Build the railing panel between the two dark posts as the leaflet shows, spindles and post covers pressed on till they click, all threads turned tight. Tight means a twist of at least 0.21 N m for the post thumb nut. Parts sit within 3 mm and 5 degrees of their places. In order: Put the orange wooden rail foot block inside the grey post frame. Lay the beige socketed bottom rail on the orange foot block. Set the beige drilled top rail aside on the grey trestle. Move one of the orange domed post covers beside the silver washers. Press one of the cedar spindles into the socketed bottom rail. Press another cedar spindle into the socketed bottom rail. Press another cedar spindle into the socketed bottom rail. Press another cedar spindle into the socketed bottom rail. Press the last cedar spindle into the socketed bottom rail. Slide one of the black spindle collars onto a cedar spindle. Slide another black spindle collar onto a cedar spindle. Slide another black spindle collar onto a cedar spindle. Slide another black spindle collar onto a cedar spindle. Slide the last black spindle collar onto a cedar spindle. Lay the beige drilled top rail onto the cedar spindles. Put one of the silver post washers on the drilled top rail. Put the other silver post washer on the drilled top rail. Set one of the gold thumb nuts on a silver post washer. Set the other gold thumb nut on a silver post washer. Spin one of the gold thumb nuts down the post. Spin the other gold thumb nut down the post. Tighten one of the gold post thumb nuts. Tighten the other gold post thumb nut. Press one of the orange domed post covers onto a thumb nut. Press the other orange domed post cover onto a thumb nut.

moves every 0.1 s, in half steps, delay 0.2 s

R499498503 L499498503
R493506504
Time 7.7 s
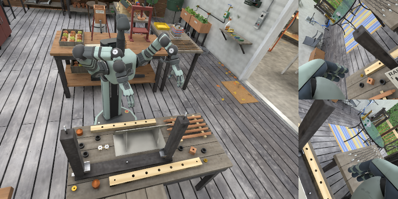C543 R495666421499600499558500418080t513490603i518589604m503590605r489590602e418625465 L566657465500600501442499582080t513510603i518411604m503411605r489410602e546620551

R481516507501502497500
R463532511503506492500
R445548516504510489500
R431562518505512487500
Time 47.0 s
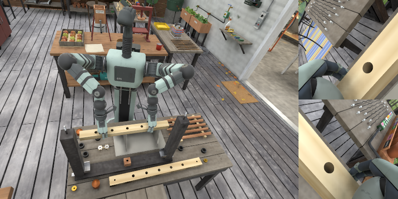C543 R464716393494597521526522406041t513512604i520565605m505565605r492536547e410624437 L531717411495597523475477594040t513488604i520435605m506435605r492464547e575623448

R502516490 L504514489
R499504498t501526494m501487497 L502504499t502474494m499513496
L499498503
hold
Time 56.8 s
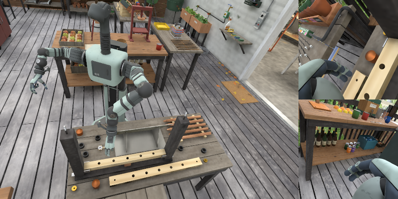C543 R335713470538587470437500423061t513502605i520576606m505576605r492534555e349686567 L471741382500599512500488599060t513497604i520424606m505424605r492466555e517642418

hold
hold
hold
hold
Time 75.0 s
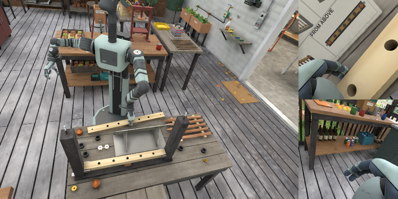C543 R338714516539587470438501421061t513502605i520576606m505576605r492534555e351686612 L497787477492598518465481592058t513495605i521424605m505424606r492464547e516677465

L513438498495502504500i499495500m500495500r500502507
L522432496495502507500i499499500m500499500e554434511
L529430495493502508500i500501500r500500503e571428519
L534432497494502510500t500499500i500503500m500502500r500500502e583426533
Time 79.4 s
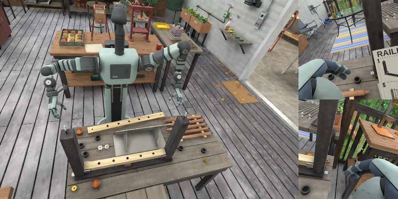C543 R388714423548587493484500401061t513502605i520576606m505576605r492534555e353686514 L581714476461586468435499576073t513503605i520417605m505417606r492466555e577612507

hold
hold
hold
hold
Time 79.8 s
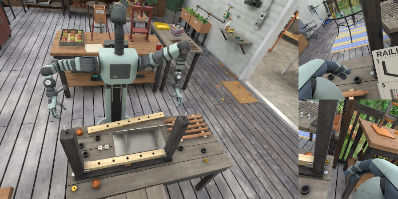C543 R388714423548587493484501401061t513502605i520576606m505576605r492534555e352686514 L581715475461586468435499576073t513503605i520417605m505417606r492466555e577612506

hold
R501508502e500508500 L500508500e500508500
R501520502e500522500 L500520500e500522500
R500534500e500536500 L501534502e500536500
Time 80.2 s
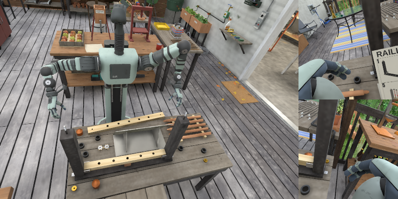C543 R388714423548587493484501401061t513502605i520576606m505576605r492534555e352686514 L581715475461586468435499576073t513503605i520417605m505417606r492466555e577612506

R498544501e501542502 L499546503e503546501
R498554501e502548504 L499556503e508554503
R501554502e504548503 L501554502e508552503
R501544502e500544500 L501544502e500544500
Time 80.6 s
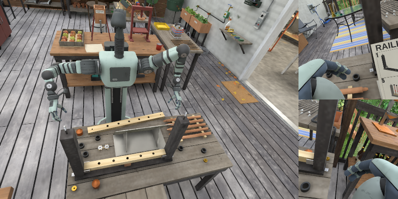C543 R388722423548587493484501401061t513502605i520576606m505576605r492534555e353692514 L581723475461586468435499576073t513503605i520417605m505417606r492466555e578619506

R501540502e500542500 L500540500e497542499
R498542501e500542500 L498540501e497542499
R498542501e500544500 L498540501e500542500
R501538502e499542498 L499540503e500540500
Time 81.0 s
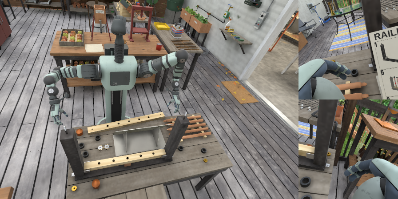C543 R388732423548587493484501401061t513502605i520576606m505576605r492534555e353702514 L581733475461586468435499576073t513503605i520417605m505417606r492466555e578630507

R501538502e500540500 L501540502e500540500
R501540502e500540500 L501540502e500542500
R498542501e500542500 L500540500e500540500
R498536501e499540498 L498536501e497538499
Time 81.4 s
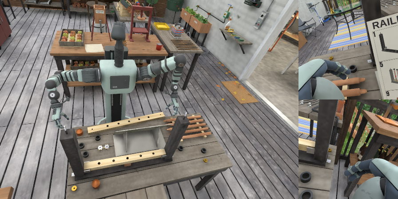C543 R388741423548587493484500401061t513502605i520576606m505576605r492534555e353711514 L581742475461586468435499576073t513503605i520417605m505417606r492466555e578638507

R500526500e496536495 L498526501e489530496
R501512502 L501512502e490516498
L501502502
hold
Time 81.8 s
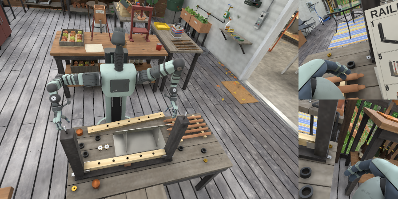C543 R388748423548587493484501401061t513502605i520576606m505576605r492534555e353719514 L581749475461586468435499576073t513503605i520417605m505417606r492466555e577646506

hold
hold
R513500489502498499500t500498500i499502500m500502500
R528498475504498500500t500496500i499504500m500505500
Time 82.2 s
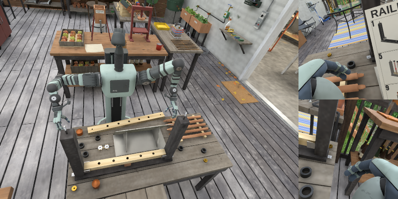C543 R388748423548587493484501401061t513502605i520576606m505576605r492534555e352720514 L581748475461586468435499576073t513503605i520417605m505417606r492466555e577646506

R553494459507496501500
R577492447510494502500
R596492442509494505500
R607492446508494507500
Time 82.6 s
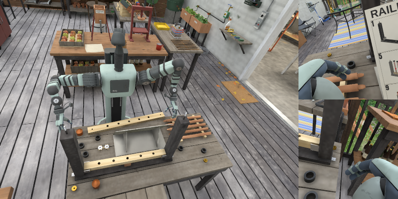C543 R396747417548588497486505401069t513498605i519580606m506580606r492534555e349716505 L581748475461586468435499576073t513503605i520417605m505417606r492466555e577646506

R611492450506496508500
R611494450504498509500
R611496448503498510500
R608498443501498511500
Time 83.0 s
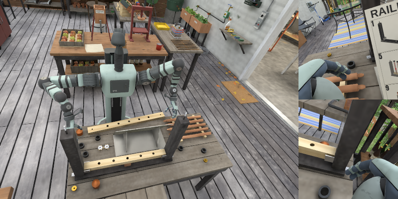C543 R418746405543590504489510401070t513498605i519580606m506581605r492534555e346699474 L581748475461587468435499576073t513503605i520417605m505417606r492466555e577646506

R602502435498498514500
R596508427496498515500e620448386
R587512418497498517500e623470405
R573516409497498517500
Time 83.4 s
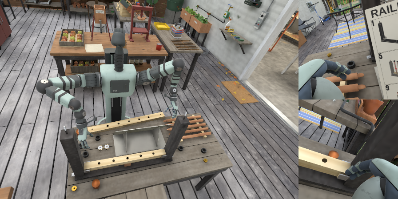C543 R440746392535594505489509401070t513498605i519580606m506581605r492534555e364679443 L581749475461586468435499576073t513503605i520417605m505417606r492466555e577646506

R556522401496498520500
R540530396494498521500
R523538393495498522500
R513548394495496522500
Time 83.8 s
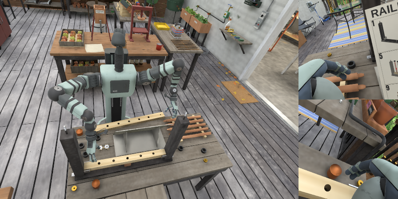C543 R454750375524597504490507401070t513498605i519580606m506581605r492534555e389674426 L581749475461586468435499576073t513503605i520417605m505417606r492466555e577646506

R504560403495496522500
R497570417494496521500
R495576440496498515500
R495574462496498511500
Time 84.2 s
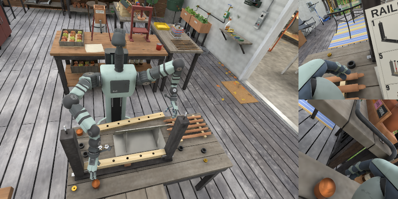C543 R458762351507600502491502400070t513498605i519580606m506581605r492534555e410680419 L581749475461586468435499576073t513503605i520417605m505417606r492466555e577646506

R494558483
R495536494499500503500
R496516500
hold
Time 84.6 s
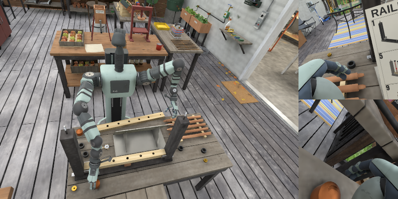C543 R458776344500600500492500400070t513498605i519580606m506581605r492534555e423692418 L581749475461586468435499576073t513503605i520417605m505417606r492466555e577646506

R496500502
hold
R496500502t500501500m500499500
R496506502t500505500i500497500m500495500
R496516502t500508500i500494500m500492500
R496530502498498501500t500510500i500491500m500489500
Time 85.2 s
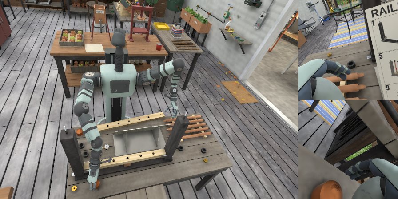C543 R458777344500600500492500400069t513498605i519580606m506581605r492534555e424694418 L581749475461586468435499576073t513503605i520417605m505417606r492466555e577646506

R497538504t500511500i501491500m500489500
R497534504t500509500i500491500m500495500
R496522502t500503500i500493500m500495500
R496512502t500499500i500501500m500499500
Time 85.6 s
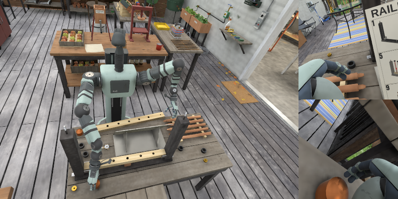C543 R457783344499600500493500400050t513508605i520571606m505570606r492534555e425698418 L581749475461586468435499576073t513503605i520417605m505417606r492466555e577646506

Rt500505499i500499499m500496499
Rt501513498i500496499m500494498r500500498
Rt501518497i499492499m500492498
Rr500500497
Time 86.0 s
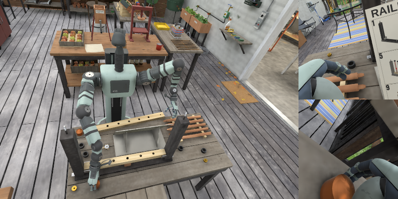C543 R457786344499600499493499400046t513509605i520569606m505567606r492534555e426701418 L581749475461586468435499576073t513503605i520417605m505417606r492466555e577646506

Rt500518497i499491499m500490498
Rr500500498
Rr500500498
Rr500500498
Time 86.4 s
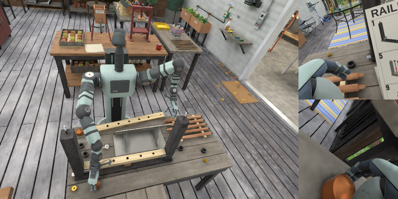C543 R457786344499600500493500400043t513511604i520568605m506567605r492534552e426701418 L581749475461586468435499576073t513503605i520417605m505417606r492466555e577646506

hold
R496500502t501518497r500500498
hold
hold
Rr500501498
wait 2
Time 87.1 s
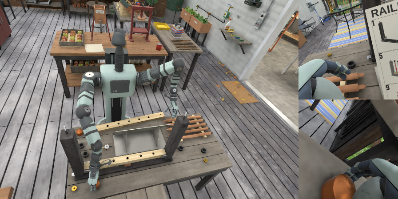C543 R457786344499600500493500400043t512511604i520567605m506567605r492534548e425701418 L581749475461586468435499576073t513503605i520417605m505417606r492466555e577646506

R496490502
R497476504r500501499
R497450504500496500500e480468496
R499426507501490502500e471452496
R498410519501478506500
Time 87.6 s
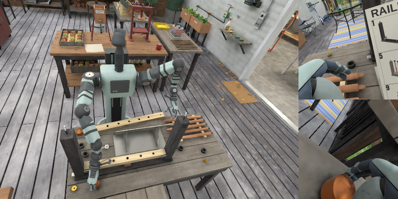C543 R457785344499600500493500400043t512511604i520567605m506567605r492535547e424699418 L581749475461586468435499576073t513503605i520417605m505417606r492466555e577646506

R497406530501468511500
R495414545503458514500
R492426557503452516500
R489442570503446514500
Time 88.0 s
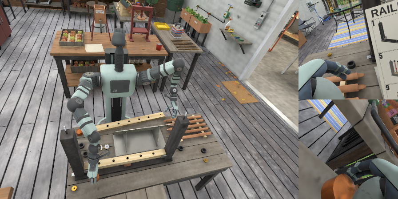C543 R456765348494600499511500401043t512511604i520567605m506567605r492536547e416685418 L581749475461586468435499576073t513503605i520417605m505417606r492466555e577646506

R482456578503446512500
R476470587504446509500
R472478594505444506500e413478536
R466490599507444501500
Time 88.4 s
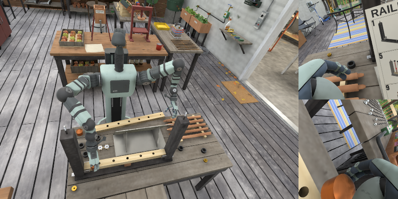C543 R453754363484599496547505412043t512511604i520567605m506567605r492536547e403671423 L581749475461586468435499576073t513503605i520417605m505417606r492466555e577646506

R460502602510444497500
R455514604511446495500
R456526606512446492500
R454538602511448490500
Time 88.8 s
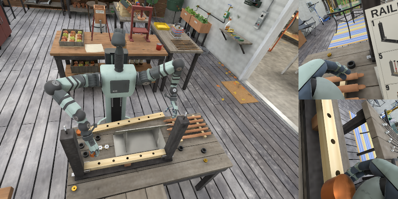C543 R445753383484599494578509438043t512511604i520567605m506567605r492536547e383668431 L581748475461586468435499576073t513503605i520417605m505417606r492466555e577646506

R455550595509448487500
R461564584507452488500
R466574568505458488500
R475576545505470491500t502518497m499490498e487542502
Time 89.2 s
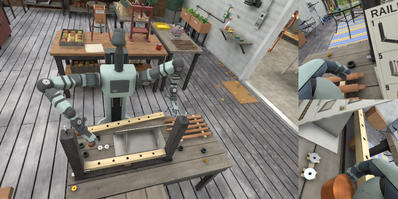C543 R436762404494600497596505472043t512511604i520567605m506567605r492536547e366675442 L581748475461586468435499576073t513503605i520417605m505417606r492466555e577646506

R485570528504482494500e498536492
R493552512501490497500
R496534506
R498514501
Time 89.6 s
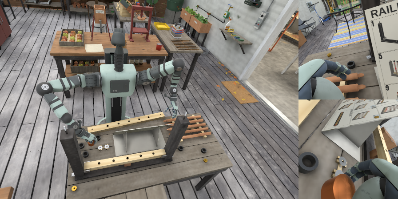C543 R432777413500600500600500491043t513511604i520567605m505566605r492536547e362684444 L581749475461586468435499576073t513503605i520417605m505417606r492466555e577646506

R499504503
hold
hold
R500504500
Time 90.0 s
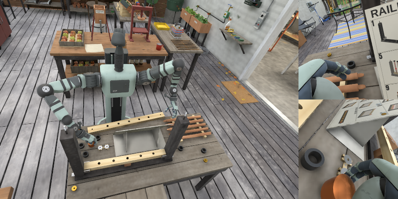C543 R432780413500600500600500492043t513511604i520567605m505566605r492536547e363686443 L581748475461586468435499576073t513503605i520417605m505417606r492466555e577646506

R500512500
R500520500498500501500
R500524500
R501522502498500501500
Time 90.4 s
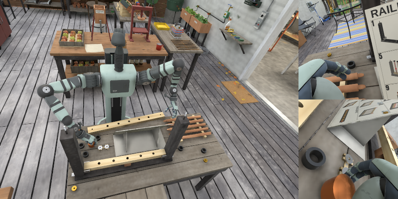C543 R432782413500600500600500492043t513511604i520567605m505566605r492536547e364687442 L581748475461586468435499576073t513503605i520417605m505417606r492466555e577646506

R501516502t500518497
hold
hold
hold
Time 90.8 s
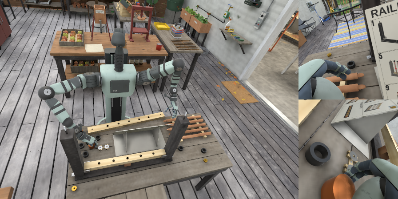C543 R432786412499600499600500492043t513511604i520567605m505566605r492536547e365688440 L581749475461586468435499576073t513503605i520417605m505417606r492466555e577646506

Rt500514499i499494500m500493499 L511508508499504494500t499498500i500501500m500501500
R498498501t500505500i500498500m500497500 L525518519500508487500t499495500i500505500m500504500
Rt500499500i500501500m500501500 L546532535501516475500t500492500i500508500m500508500
R499498503 L563542547501522466500t500490500i500510500m500510500
R499496503i500501500m500501500 L574552555502526459500t500489500i500511500m500511500
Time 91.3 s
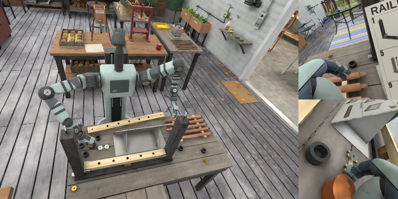C543 R432786412500600498600500492044t513511605i520568605m505567605r492536547e365688440 L583750477464588469438502578069t513501605i520419606m505419606r492466555e579648508

R499492503t500499500i500501500m500501500 L577558558503528456500t500489500i500511500m500511500
R499480503t500497500i500503500m500503500 L574562555502526459500t500496500i500501500m500502500
R498466501499502498500t500493500i500506500m500507500r500499503 L567564550501524462500t501486498i500506499m500507498r500500498
R493448504501508497500t500491500i500509500m500509500r500498505 L551564542501518470500t500501500i500503500m500503500r500500501
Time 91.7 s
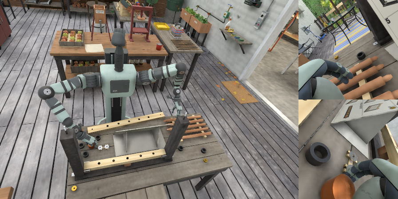C543 R432786413499600498600501492047t513509604i520569605m505568605r492536547e365688440 L596759486482595474452514587048t513491605i520430606m505429606r492466555e587660516

R485438505502516495500t500494500r500498507 L537562531500512478500t500501500i500501500m500501500r500500501
R472440507507528492500 L519548517500508487500t499503500i500501500m500501500r500500501
R460450509510540488500i500501500r500500504 L506530508m500501500
R453460509511546486500 L501514502501500497500t500499500
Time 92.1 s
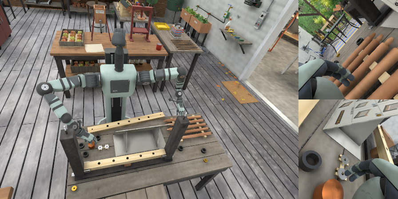C543 R431776413501600499599499486063t513501605i520577605m505577605r492534551e359686447 L611775496503597476473524593036t513485604i520436605m505436605r492466555e593675525

R451468513512550483500
R449472514513552485500e471600614
R449474514513552485500e489590605
R447474515513552485500e502574595
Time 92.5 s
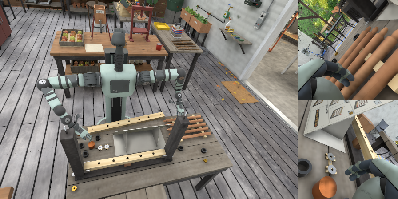C543 R422767415511599504589492455065t513500604i520578605m505578605r492534555e348699469 L612779497505597476475524594036t513485604i520436605m505436605r492466556e593679527

R449472514513552485500e507558588
R444474514513552485500e513548578
R444472514513552485500
R447472515511554486500
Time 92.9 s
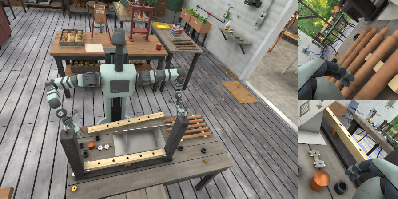C543 R411761418525597506565488425065t513500604i520578605m505578605r492534555e347715490 L612779497505597477475524594035t513485604i520437605m505436605r492466556e593679527

R449472514511552486500 L501498502
R449474514513552485500
R449472514513552485500 L500498500
R452474515512550488500e514508538
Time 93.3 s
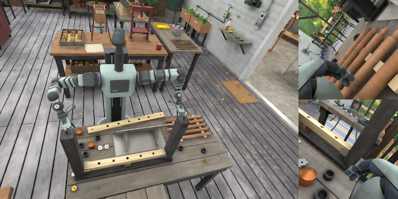C543 R402756420536593502534489407065t513500604i520578605m505578605r492534555e351721504 L612779497505597477475524594035t513485604i520437605m505436605r492466556e593679527

R455476513510544488500
R467482509508534489500
R477490507505522493500e499486516
R487494502503510496500
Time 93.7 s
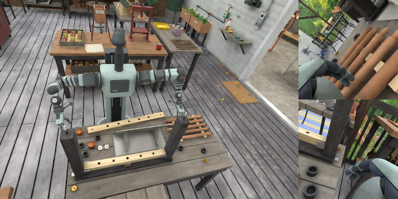C543 R391749423546589494494496400065t513500604i520578605m505578605r492534555e353723513 L612779497505597477475524594035t513485604i520437605m505436605r492466556e593679527

hold
R500500500500500500500
hold
hold
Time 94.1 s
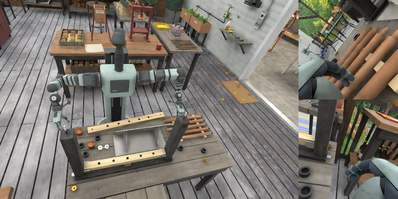C543 R388748423548587492483500401065t513500604i520578605m505578605r492534555e353721515 L612779497505597477475524594035t513485604i520437605m505436605r492466556e593679527

L500506500
L500514500
L501524497
L503532496
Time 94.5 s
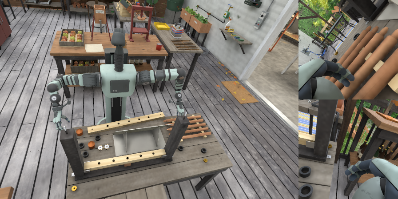C543 R388748424548587492483500401065t513500604i520578605m505578605r492534555e353721515 L612780497505597477475524594035t513485604i520437605m505436605r492466556e593679527

L503528496
L501520497
L499510498
hold
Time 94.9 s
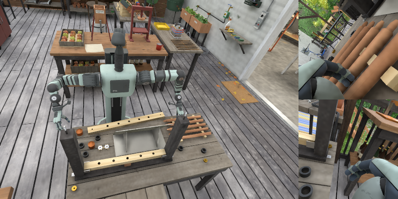C543 R388748424548587492483500401065t513500604i520578605m505578605r492534555e353721515 L613785496505597476475524594035t513485604i520437605m505436605r492466556e594684529

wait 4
L498498501500502500500
hold
hold
L500498500
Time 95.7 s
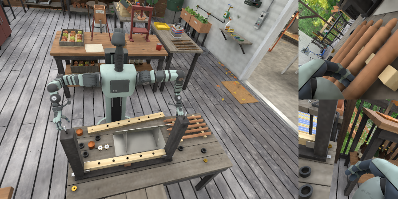C543 R388748424548587492483500401065t513500604i520578605m505578605r492534555e353721515 L613787496505597476475524594035t513485604i520437605m505436605r492466556e594685530

hold
Lt500499500i500501500m500502500
Lt500495500i500505500m500505500
Lt500492500i500508500m500508500
Lt500489500i500510500m500508500
Lt500496500i500505500m500505500
